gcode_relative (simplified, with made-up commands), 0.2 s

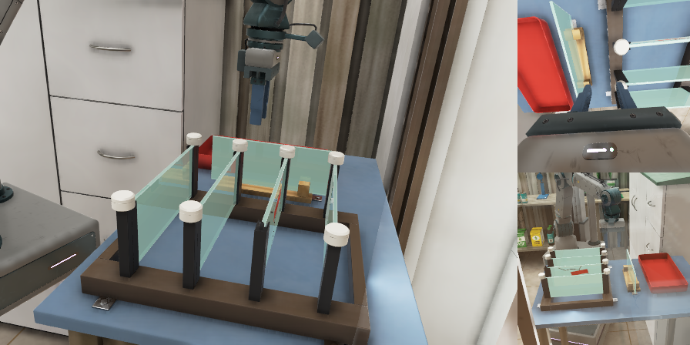R 397 406 193, -1 -1 -100, 32 -95 0, 46. Camera 742 -251 375, -42 83 -37, 87 48 8

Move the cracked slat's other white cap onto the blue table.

G91 G1 X41.1 Y-9.2 Z2.6
